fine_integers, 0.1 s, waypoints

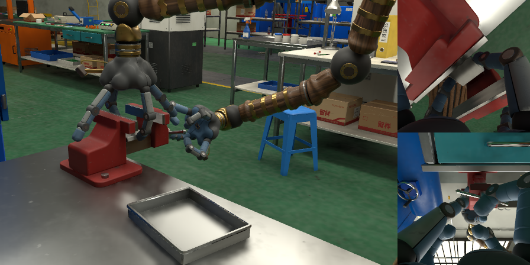R 641 -358 12, 71 70 0, -50 50 71, 15, tips 0 0 179, 34 0 132, 0 34 132, -34 0 132. L 741 -180 80, 0 0 -100, 71 -71 0, 56, tips 0 38 179, 144 0 159, 0 -38 179, -145 0 158. Camera 623 785 385, -5 -95 -31, -100 4 3
64141,-35824,1192,69,17089,12082,1457,0,-18,17882,3414,17,13234,3,3398,13242,-3398,15,13241,74092,-18045,7960,-29018,-11981,69,5598,0,3769,17905,14426,1,15862,-1,-3789,17905,-14506,0,15833

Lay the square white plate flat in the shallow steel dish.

64171,-35772,1160,70,17093,12084,1477,0,-95,17896,3424,20,13226,5,3410,13271,-3442,12,13213,74089,-18042,7944,-29058,-11902,18,3892,0,1946,17010,13623,1,16472,0,-1132,16556,-13673,0,16459
